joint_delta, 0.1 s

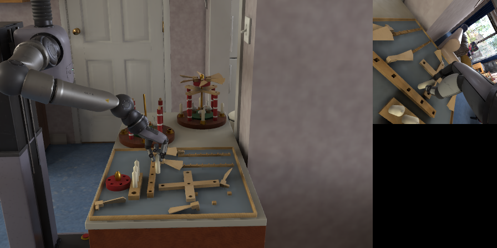R joints 16 91 141 113 -122 -37 39, 452 -343 87, 0 1 -100, 100 -1 0, 3, tips 13 27 104, 13 48 105, 5 38 52, -9 36 47. Torso joints 817. Base. Camera 503 -1403 598, 3 94 -35, 100 -4 -1

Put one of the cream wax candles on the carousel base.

R691376377530411350569497t502513496i502488495m500500500r500500500 B500500500
